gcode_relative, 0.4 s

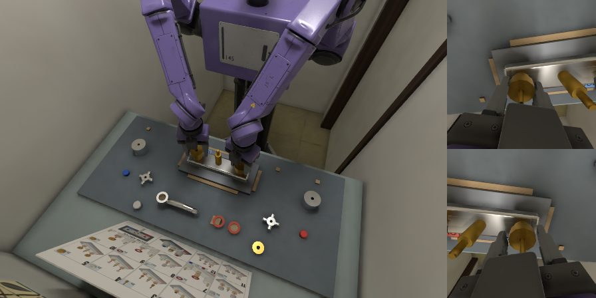R 445 -57 92, 0 0 -100, 32 -95 0, 53. L 441 103 90, 0 0 -100, -29 -96 0, 43. Base. Camera 798 199 744, -50 -22 -83, -38 92 -2

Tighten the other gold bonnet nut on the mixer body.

T1 G91 G1 X-0.3 Y0.1 Z-0.4 A-0.1 B0.1 C42.0 S53.1
T2 G91 G1 X0.4 Y0.2 Z-0.3 A-0.3 B0.0 C-44.0 S36.2
